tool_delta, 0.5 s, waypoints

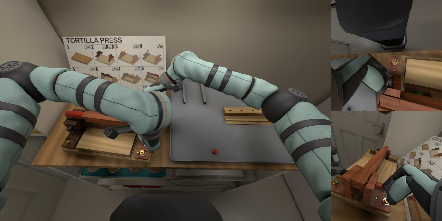R -64 392 307, -15 89 -43, -96 -3 28, 0, tips 18 37 67, 14 41 105, 5 37 63. L -75 393 191, -46 70 54, -50 -71 49, 0, tips 17 -37 68, 14 -42 105, 5 -37 62. Base. Camera 505, 0 79 61, 100 0 0

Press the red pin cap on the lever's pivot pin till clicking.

R506499505500501500500t500500500i500500499m500499500 L494504504499499499500t500500500i500504499m500500500 B500500500
